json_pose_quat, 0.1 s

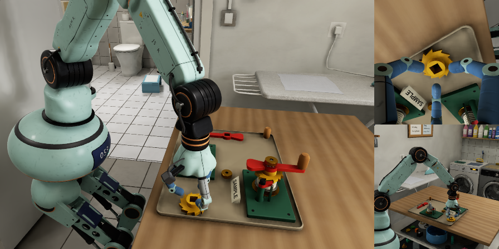R 402 -280 34, 1 0 -100, -50 87 -1, 46, tips 0 -31 133, 27 16 132, -27 15 132. Base. Camera 437 -734 479, -10 87 -48, 99 13 2
{"arm": {"position": [0.402, -0.280, 0.034], "rotation": [0.003, -0.259, 0.966, -0.003], "gripper": 0.046, "thumb": [0.000, -0.031, 0.133], "index": [0.027, 0.016, 0.132], "middle": [-0.027, 0.015, 0.132]}, "base": [0.000, 0.000, 0.000]}

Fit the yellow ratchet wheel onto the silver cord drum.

{"arm": {"position": [0.403, -0.280, 0.019], "thumb": [0.000, -0.031, 0.132], "index": [0.026, 0.016, 0.132], "middle": [-0.026, 0.015, 0.132]}}
